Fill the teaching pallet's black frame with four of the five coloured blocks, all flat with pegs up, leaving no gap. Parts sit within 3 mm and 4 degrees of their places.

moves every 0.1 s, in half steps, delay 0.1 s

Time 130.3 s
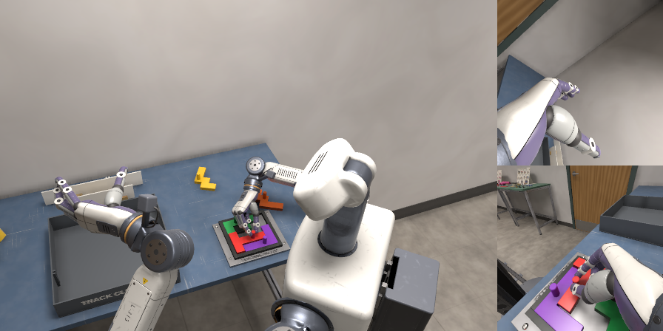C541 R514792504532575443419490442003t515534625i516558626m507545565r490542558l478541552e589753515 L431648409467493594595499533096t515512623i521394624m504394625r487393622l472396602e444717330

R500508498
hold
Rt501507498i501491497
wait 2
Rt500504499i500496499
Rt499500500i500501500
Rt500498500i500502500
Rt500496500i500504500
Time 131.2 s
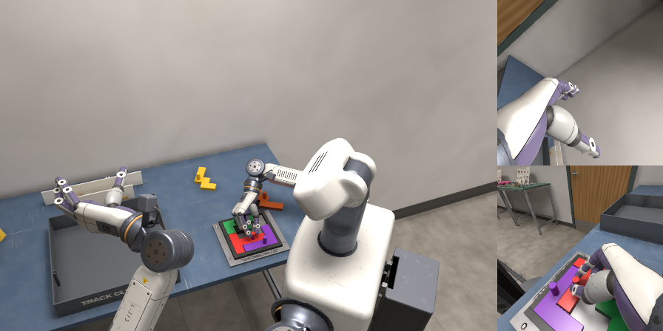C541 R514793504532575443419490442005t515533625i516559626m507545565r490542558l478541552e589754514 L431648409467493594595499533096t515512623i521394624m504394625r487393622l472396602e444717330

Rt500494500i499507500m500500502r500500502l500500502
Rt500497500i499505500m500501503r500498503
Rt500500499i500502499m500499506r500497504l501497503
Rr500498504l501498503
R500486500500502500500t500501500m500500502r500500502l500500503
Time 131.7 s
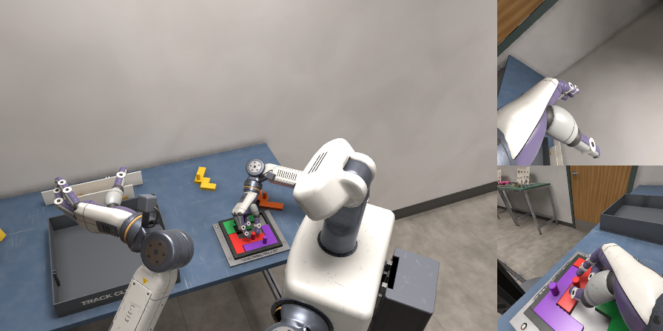C541 R514793503532575443419490442011t515529624i515565626m507544570r490539562l479539555e589754514 L431648409467493594595499533096t515512623i521394624m504394625r487393622l472396602e444717330

R500462502500504500500m500500502r500500502l500500503
R496448509500512498500r500500502
R490450522500526498500m499499503
R482466534497538496500t500494500i500506500r500501501l500500501
R479478540498542498500r500501501
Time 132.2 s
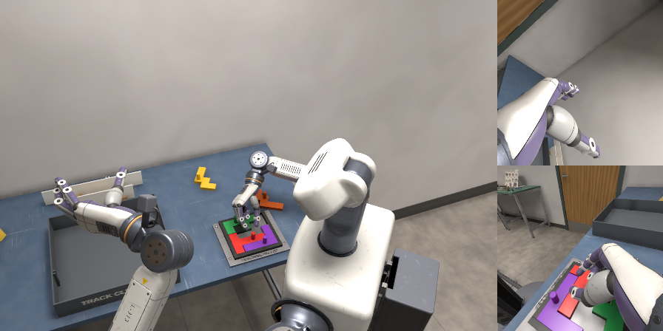C541 R512785506526575439413491451010t515529625i516565625m506543573r490539565l479539559e592751515 L431648409467493594595499533096t515512623i521394624m504394625r487393622l472396602e444717330

R477490543498544498500t500495500i499505500
R477494543498544498500
R477496541496544499500e521498492
R478498538496542499500
R480500538498542498500
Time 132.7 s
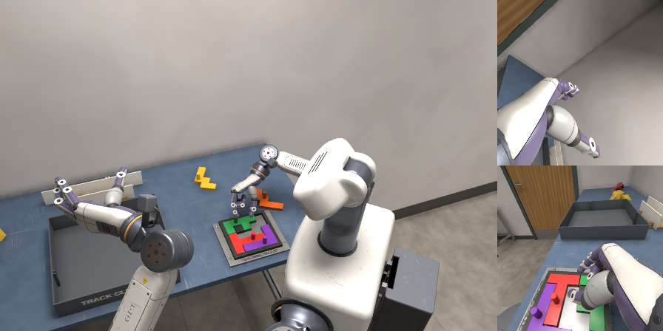C541 R506782516504573431401491486019t515523625i515571625m506543574r490540566l479539560e597750514 L431648409467493594595499533096t515512623i521394624m504394625r487393622l472396602e444717330

R480502536498542498500
R480500534498544498500
R481500532496544499500
R481500532496542501500
R482502534498544500500
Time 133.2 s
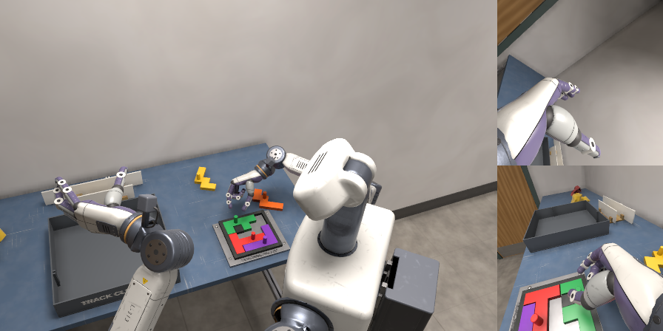C541 R500782524480571432403493522019t515523625i515571625m506543574r490540566l479539560e602751511 L431648409467493594595499533096t515512623i521394624m504394625r487393622l472396602e444717330

R481500532498542500500
R483500529496544501500
R483500529496544501500
R483502529496544501500
R481500530498542500500
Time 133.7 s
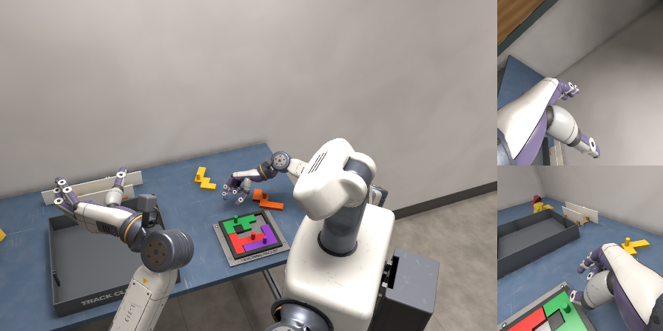C541 R495782532457569442416494555019t515523625i515571625m506543574r490540566l479539560e606753506 L431648409467493594595499533096t515512623i521394624m504394625r487393622l472396602e444717330

R481502528498542500500
R481500528498544500500
R483500528496544503500
R483500528496544503500
R481502528496544503500
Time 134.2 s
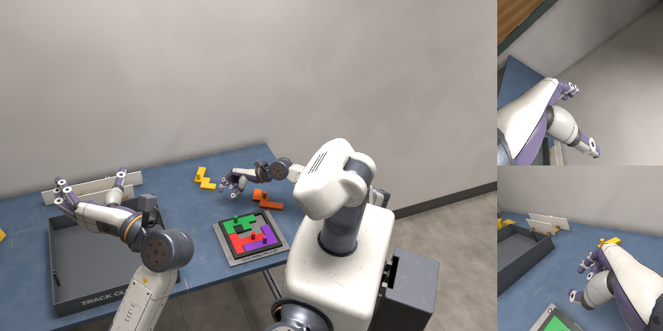C541 R490782540438567459441495581019t515523625i515571625m506543574r490540566l479539560e608754504 L431648409467493594595499533096t515512623i521394624m504394625r487393622l472396602e444717330

R480500526498544502500
R481500528498544502500
R481500528498542502500
R479502528498544502500
R479502528498544502500
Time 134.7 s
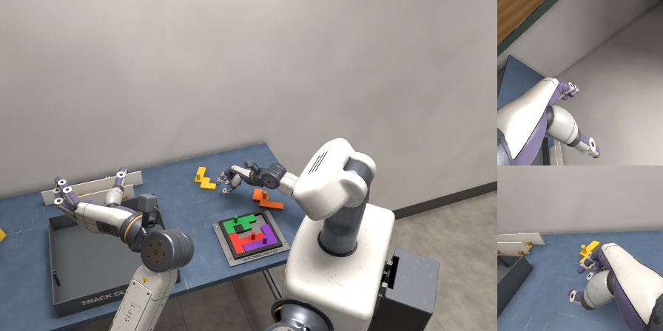C541 R485782547426565482473496596019t515523625i515571625m506543574r490540566l479539560e599768492 L431648409467493594594499533096t515512623i521394624m504394625r487393622l472396602e444717330

R478500526498544502500
R479500528498544502500
R476502527498544502500
R474502527498544502500e402524451
R474502527500542502500e417512468
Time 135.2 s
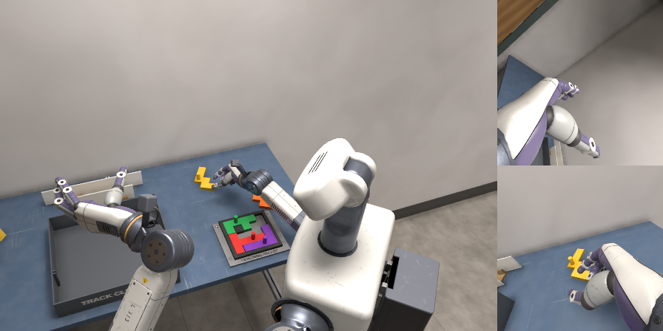C541 R479782555423563508509498600019t515523625i515571625m506543574r490540566l479539560e577780477 L431648409467493594594499533096t515512623i521394624m504394625r487393622l472396602e444717330

R475502531500544502500e431504490
R475502531500544502500e440496507
R475502531500544502500e444490516
R473500531501544504500e446486526
R472500534501544504500e443480535
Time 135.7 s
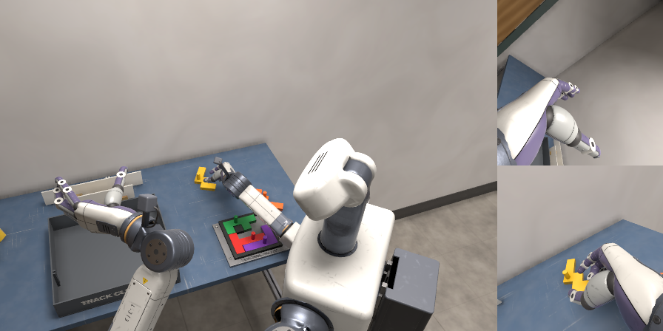C541 R473782563429561535543499590019t515523625i515571625m506543574r490540566l479539560e561781475 L431648409467493594595499533096t515512623i521394624m504394625r487393622l472396602e444717330

R472500536501544504500e440476537
R470502538500544502500e426472528
R468504536500542502500e422466530
R466506537500542502500e418458531
R467508541503542504500e414450530
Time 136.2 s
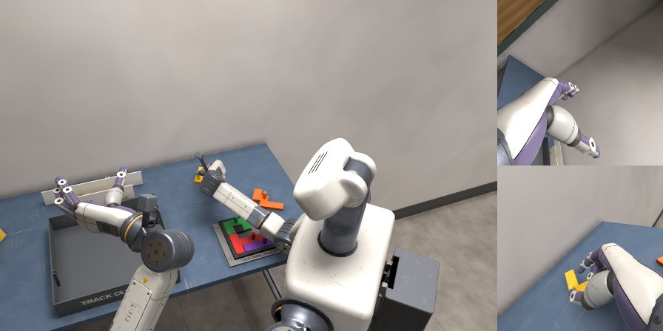C541 R467783573444559559572500569019t515523625i515571625m506543574r490540566l479539560e545775482 L431648409467493594594499533096t515512623i521394624m504394625r487393622l472396602e444717330

R472516536502536502500
R482526522500524502500
R492528510500512500500
hold
hold
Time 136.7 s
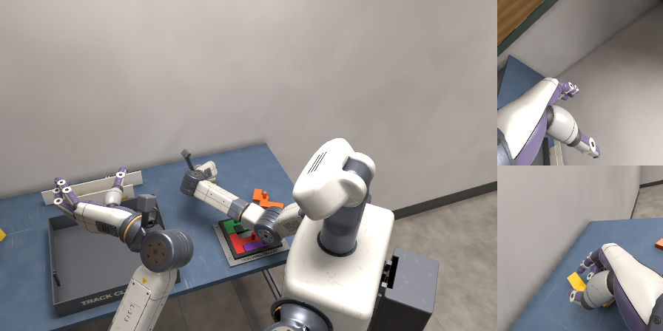C541 R462788579458557570586500551019t515523625i515571625m506543574r490540566l479539560e529766487 L431648409467493594594499533096t515512623i521394624m504394625r487393622l472396602e444717330

hold
hold
R500520500t500505500i500496500
R500538500
R500548500i500496500
R500540500t500504499i500496499m500500499r500500499l500500499
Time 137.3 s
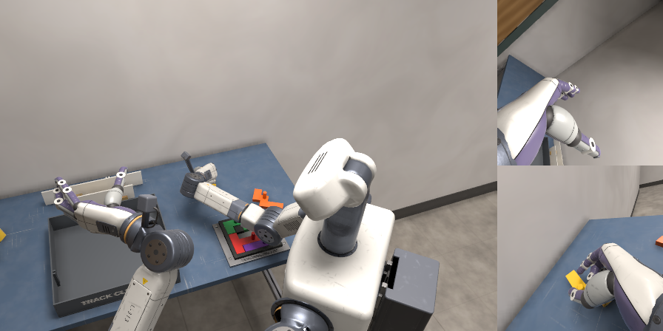C541 R462791579458558570586500551014t515527625i515568625m506543574r490540566l479539560e529766487 L431648409467493594595499533096t515512623i521394624m504394625r487393622l472396602e444717330

R500526500t499500500i499500500m500501500r499500500l501500500
Rt500504499i500497499r500500499l500500499
Rt500505499i500495499m500500497r500500497l500500497
Rt500503500i500497500m500500501r500500501l500500501
Rt500502501i500499501
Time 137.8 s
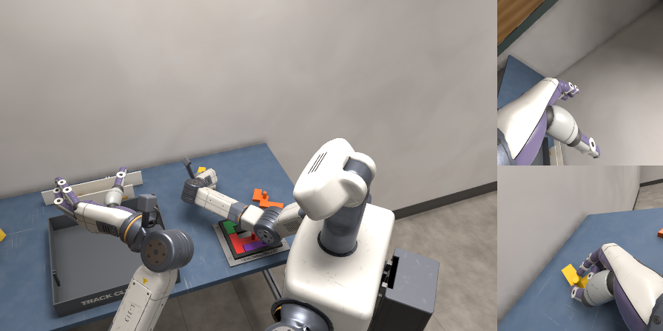C541 R462796579458557570586500552008t515531624i515564624m506544573r490540564l479539558e529766487 L431648409467493594595499533096t515512623i521394624m504394625r487393622l472396602e444717330

Rt500502501i500498501
Rt500504500i500496500
Rt500505500i500495500
Rt500501500i501495500
Rt500504499i500497499m500500499r500500499l500500499
